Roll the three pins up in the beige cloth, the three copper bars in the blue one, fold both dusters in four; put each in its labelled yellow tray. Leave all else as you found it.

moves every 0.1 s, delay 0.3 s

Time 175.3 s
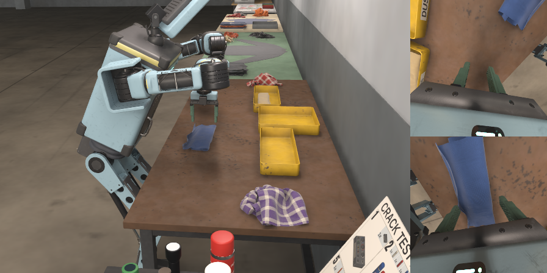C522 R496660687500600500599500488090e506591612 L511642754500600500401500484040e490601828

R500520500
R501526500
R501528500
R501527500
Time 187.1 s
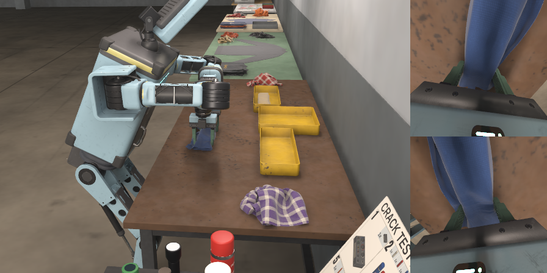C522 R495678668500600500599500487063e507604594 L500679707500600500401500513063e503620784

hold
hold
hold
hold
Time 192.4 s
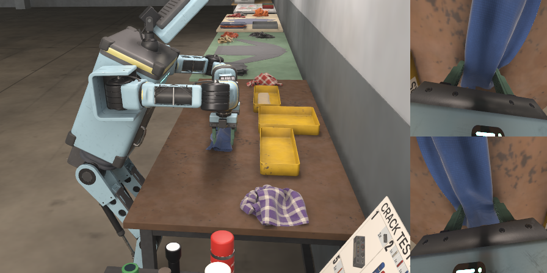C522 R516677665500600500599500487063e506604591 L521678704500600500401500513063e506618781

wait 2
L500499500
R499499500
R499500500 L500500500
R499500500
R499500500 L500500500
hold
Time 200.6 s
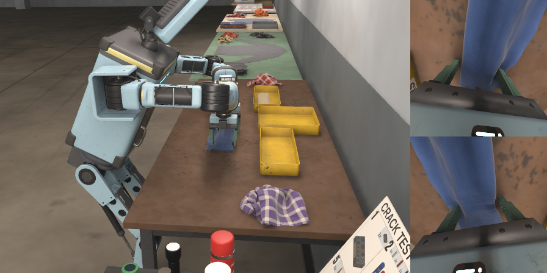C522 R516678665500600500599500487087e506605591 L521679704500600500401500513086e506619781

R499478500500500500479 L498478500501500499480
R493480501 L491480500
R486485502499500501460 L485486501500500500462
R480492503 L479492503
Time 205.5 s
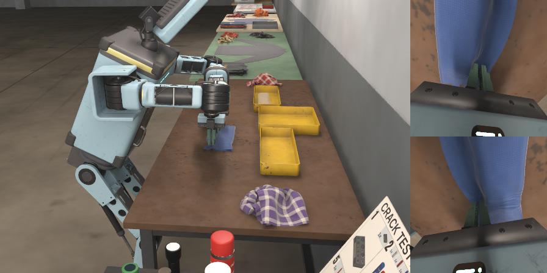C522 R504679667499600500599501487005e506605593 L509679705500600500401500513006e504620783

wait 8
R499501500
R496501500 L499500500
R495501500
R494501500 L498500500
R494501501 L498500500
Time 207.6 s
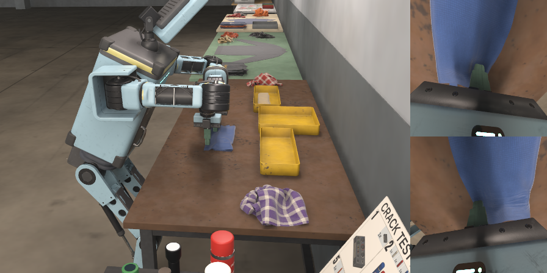C522 R499678668500600500599500487000e507605593 L508679705500600500401500513000e504620783

hold
R500500500
hold
hold
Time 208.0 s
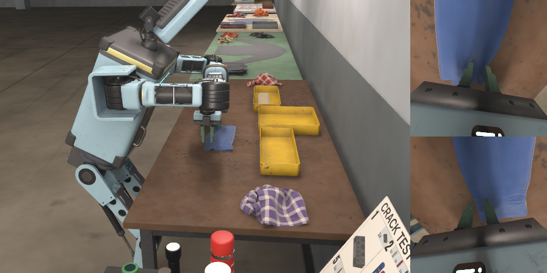C522 R500676668500600500599500487025e506604593 L507676705500600500401500513025e504619783

R504503500 L498504501500499500500
R507506499 L496507501
R506505499 L497506501
hold
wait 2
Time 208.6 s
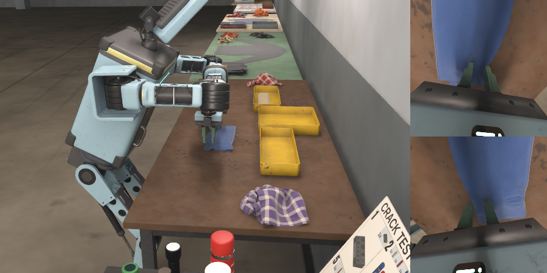C522 R501677667500600500599500487025e506604593 L507678706500600500401500512025e504620783

hold
R500501500 L500501500
R500502500 L500502500
R500503500 L500503500
R500503500 L500503500
R500504500 L500503500
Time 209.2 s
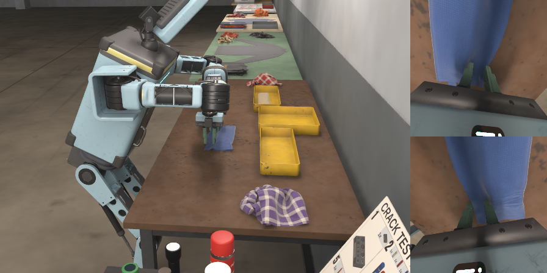C522 R502677667500600500599500487025e506605593 L506678706500600500401500512025e504620783

R500504500 L500502500
L500503500
L500503500
R500503500 L500503500
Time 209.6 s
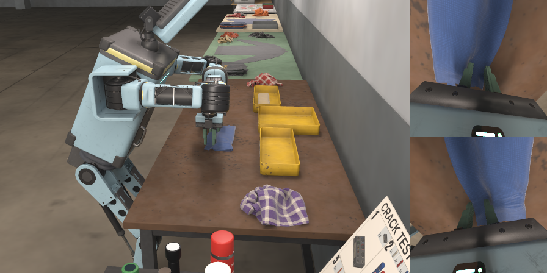C522 R502679667500600500599500487025e506606593 L506680706500600500401500512025e504621783

hold
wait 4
R501503500500499500496 L501503500500500500496
R501503499500499500490 L501503500500500500490
R502503499 L502503500
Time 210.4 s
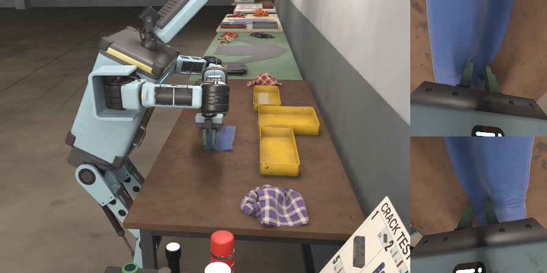C522 R502679667500600500599500487025e506606593 L506680706500600500401500513025e504621783

R502503499500501501497 L502503500500500500497
L502503500
R502503499500500500494 L502503500500500500494
R503503499 L503503500
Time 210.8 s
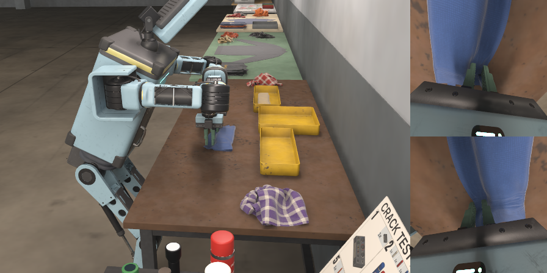C522 R502679667500600500599500488013e506606593 L507680705500600500401500513013e504621783

R503503499500500500495 L503503501500500500495
L503503501
hold
hold
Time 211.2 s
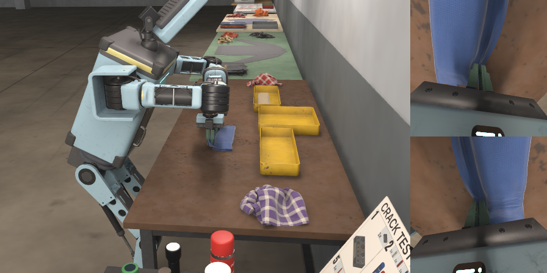C522 R503679667500600500599500488002e506606592 L507680705500600500401500513002e504621783

hold
hold
hold
hold
hold
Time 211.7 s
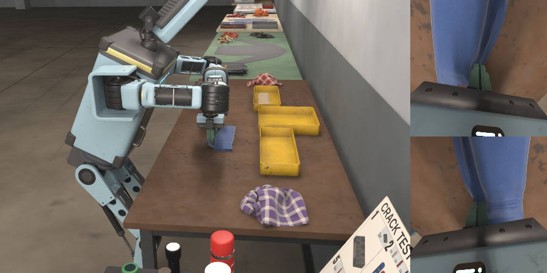C522 R503679667500600501599500488002e506606592 L507680705500600500401500513002e504621783

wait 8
R502500499 L502500500
R503497499 L503497500
R503492500 L503492500
R503488500 L503488500
R504488499 L504488500
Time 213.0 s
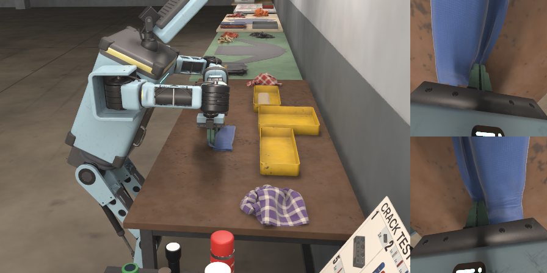C522 R503679667500600500599500488002e506606592 L508680705500600500401500513002e504621783

R507491498 L507490499
R511494498 L511494498
R513497498 L513497498
R513501499 L513501499
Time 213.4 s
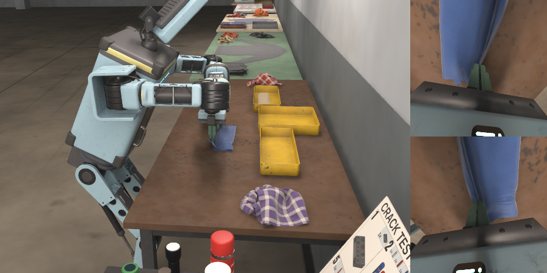C522 R505674667500600500599500488002e506603592 L510675705500600500401500513002e504619783

R512503499 L512503499
R507505499 L507505500
R503506500 L503506500
R501504500
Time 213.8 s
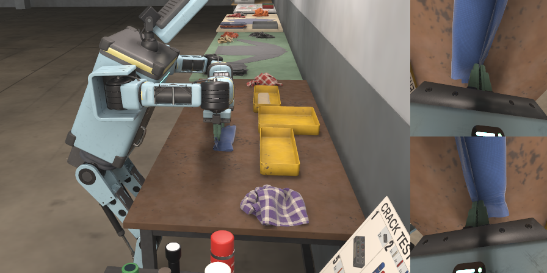C522 R510673666500600500599500487002e506603591 L515674705500600500401500513002e505618782

L500502500
hold
hold
hold
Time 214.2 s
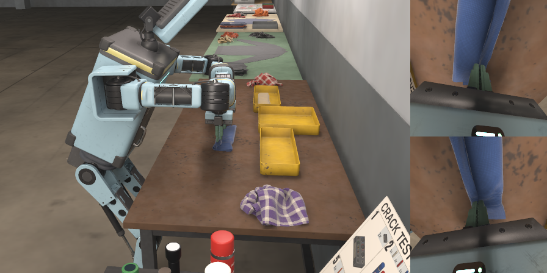C522 R512675666500600500599500487002e506604591 L516676704500600500401500513002e505619782

hold
R500502500 L500501500
hold
R500501500
hold
L500501500
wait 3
R501501500 L501501500
R503501500 L503501500
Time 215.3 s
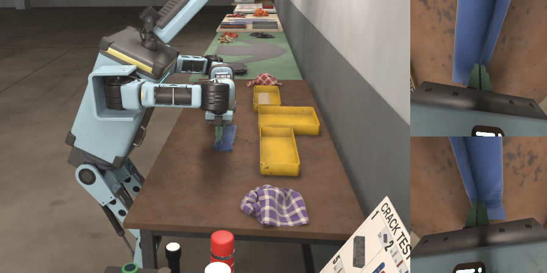C522 R512675666500600500599500487002e506604591 L516676704500600500401500513002e505619782

R505501499 L505501500
R505501499 L506501499
R506501499 L506501499
R506501499 L506501499
R506501499 L506501500
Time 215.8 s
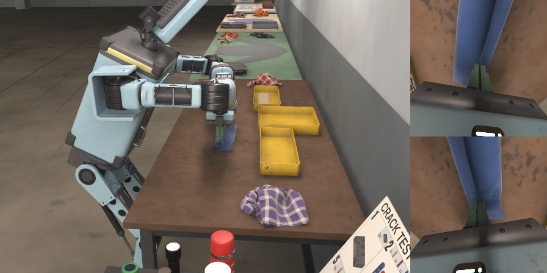C522 R513675666500600500599500487002e506604591 L517676704500600500401500513002e506619781

R505501499 L506501500
R506501499 L506501500
R506501500 L506501499
R506501500 L506501499
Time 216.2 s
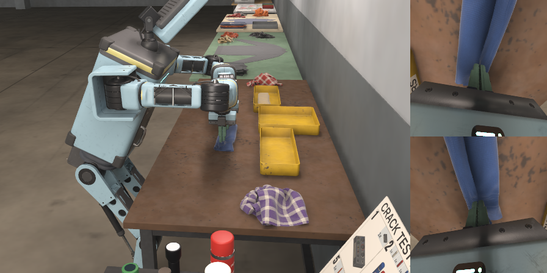C522 R515675666500600500599500487002e506604591 L520676704500600500401500513002e506619781

R506501499 L506501500
R506501499 L506501500
R506501499 L506501500
R507501499 L506501500
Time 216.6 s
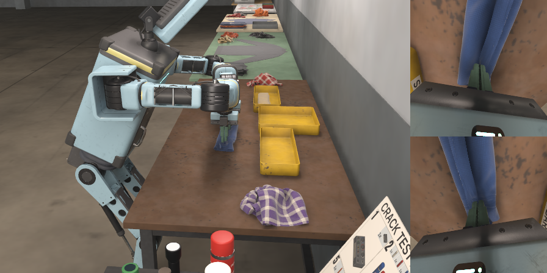C522 R517675665500600500599500487002e506604591 L522676704500600500401500513002e507619780

R507501499 L506501499
R506501500 L506501499
R506501500 L506501500
R506501499 L506501500
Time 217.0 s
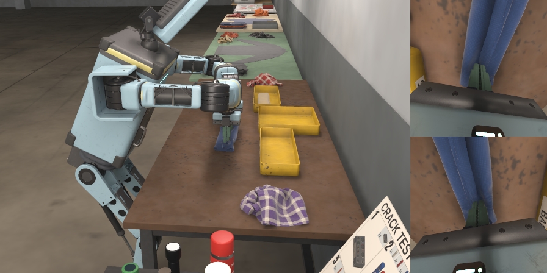C522 R520675665500600500599500487002e506605591 L524676704500600500401500513002e507619780

R506501499 L506501499
R506501499 L505501499
R506501499 L505501500
R505501499 L505501500
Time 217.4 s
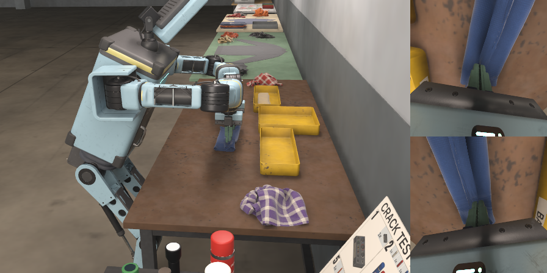C522 R522675665500600500599500488002e506605591 L527676703500600500401500513002e507619779

hold
R502501500
hold
hold
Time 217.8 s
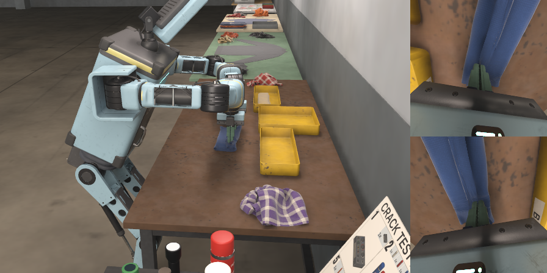C522 R524675665500600500599500488002e506605591 L528676703500600500401500513002e508619778

hold
R502497500 L501497500
R502492500 L502492500
R503486500 L502486500
R503482499 L502481500
R503480499 L502479500
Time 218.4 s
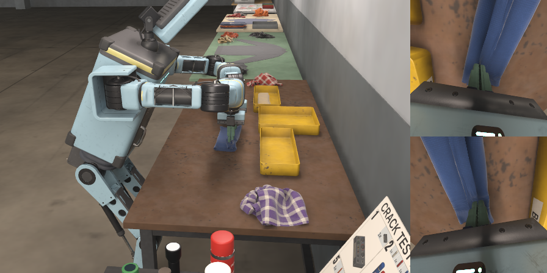C522 R524674665500600500599500487002e506605591 L529675703500600500401500513002e508619778

R502479500 L502480499
R502480500 L502480499
R502479500 L502480500
R502480500 L502480500
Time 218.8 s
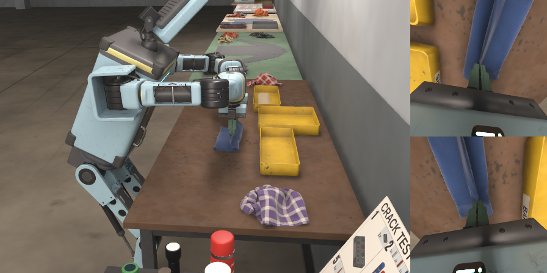C522 R525666665500600501599500487002e506601591 L530667703500600500401500513002e508615778

R502480500 L502480500
R502484500 L501484500
R501489499 L501488500
R500494500 L501494500
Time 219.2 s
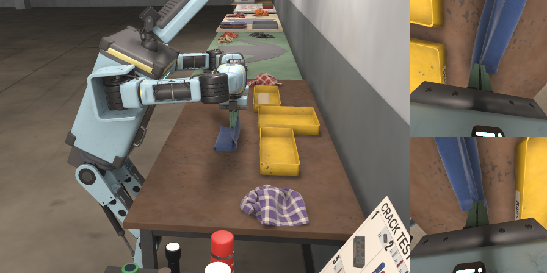C522 R526657665500600501599500487002e506597590 L531658703500600500401500513002e509612778

hold
hold
hold
hold
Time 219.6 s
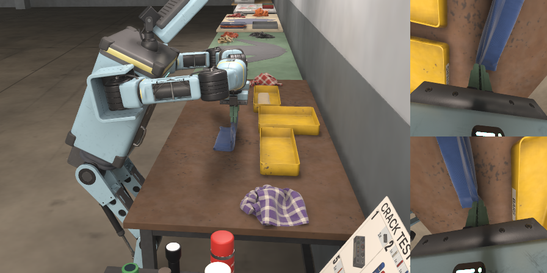C522 R526653664500600500599500487002e505594590 L531654703500600500401500513002e510609777

hold
R496498500 L496498500
R491496501 L492497501
R484497502500500499500 L486497502499500500500e496496507
R479499502 L481499503
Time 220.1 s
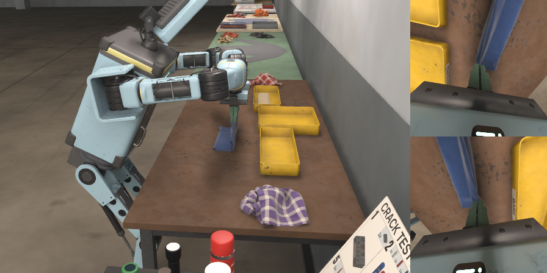C522 R526653664500600500599500487002e505594590 L531654703500600500401500513002e510609777

R477502502 L478502503
R477505503 L478506502
R478509503e500499500 L479509502
R479511503500500501500 L480510503
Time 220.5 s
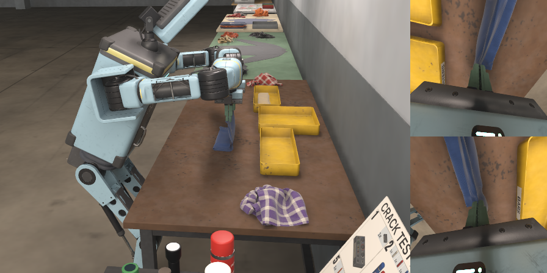C522 R520652665501600500599499488002e505593589 L526653704500600499401500513002e508608779

R481513502 L481513503
R482515502 L482515502
R484516502 L484516502
R485517502 L485518502
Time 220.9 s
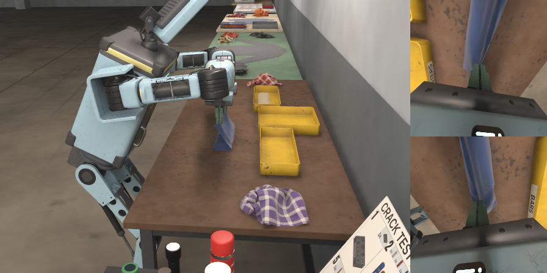C522 R511655666501600501599499488002e505593590 L516656704500600499401500513002e507610782

R487519502 L487520502
R489521501 L489521501
R491522501 L492521501
R493522501 L494521501e497509501
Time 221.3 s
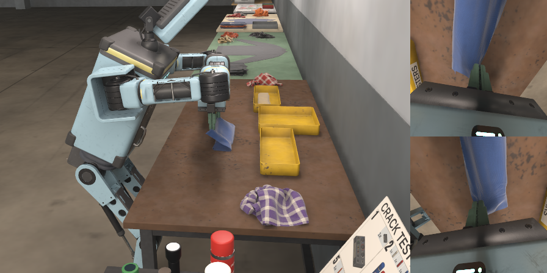C522 R504662667501600501599499488002e506596591 L509663705500600499401500513002e505614783

R496518500 L496518501e498506501
R497513500 L498513500
L499507500
R499501500
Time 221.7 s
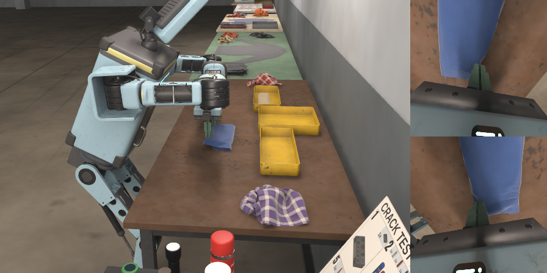C522 R500671668501600500599499487002e506602592 L505673706500600499401500513002e504619784

hold
hold
R500502500500500500523 L499502500500500500523
R500504500 L499504500
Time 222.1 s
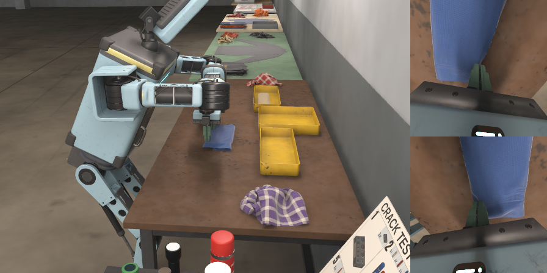C522 R499675668501600501599499488002e506604593 L505676706500600499401500513002e503620784

hold
R500501500
hold
hold
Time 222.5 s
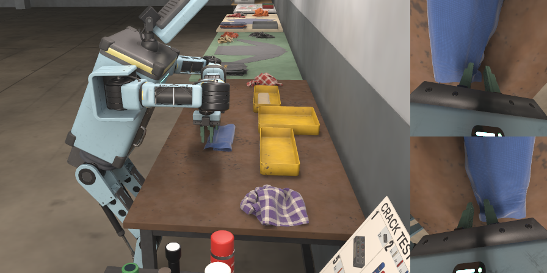C522 R499676668501600501599499488025e506604593 L504677706500600499401500513025e503621784

hold
R500495500500500500503 L501494500
R501488500500500500506 L501488500501500500505
R503482499 L503482500
R506480499499500501518 L506480500501500500519
R513485498 L513485499
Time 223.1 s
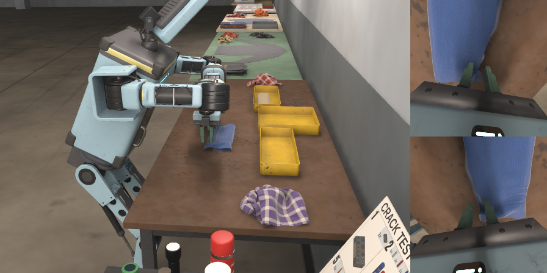C522 R499675668501600501599499488027e506604593 L505676706500600499401500513025e503620784

R521492498500500500520 L520492498501500500521
R525498497e499496496 L523497498
R526500496500500500516 L524500497500500500516
R525503497 L523503498
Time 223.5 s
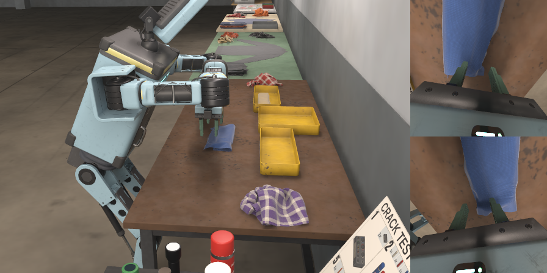C522 R502668667500600500599500488049e506600592 L508669706500600500401500513049e505617783

R522507497 L520506498
R513511498 L512510499
R505511499 L504511499
R500507500 L500507500
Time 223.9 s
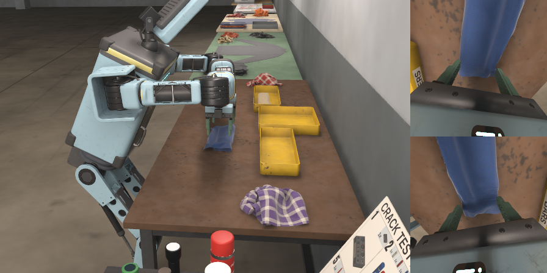C522 R513667666500600500599500488079e506600590 L518669705500600501401500513079e506616781

hold
hold
hold
R500502500 L500502500
